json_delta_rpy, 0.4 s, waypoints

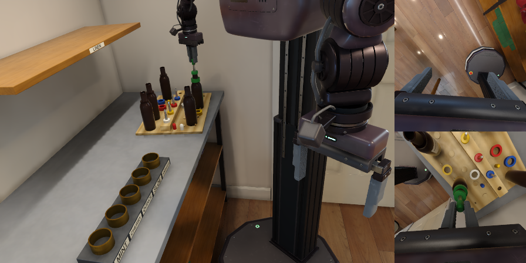R -67 -550 252, -1 -1 -100, 15 -99 1, 15. L 335 367 295, 0 0 -100, 0 -100 0, 110. Base. Camera 708 554 637, -49 -72 -49, -79 61 -11

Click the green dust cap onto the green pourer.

{"right": {"position": {"x": 0.7, "y": -0.8, "z": 6.5}, "rotation": {"roll": 0.5, "pitch": -0.1, "yaw": 0.0}, "grip": 0.00}, "left": {"position": {"x": 0.3, "y": -2.3, "z": 1.5}, "rotation": {"roll": 0.1, "pitch": -0.1, "yaw": 0.0}}}
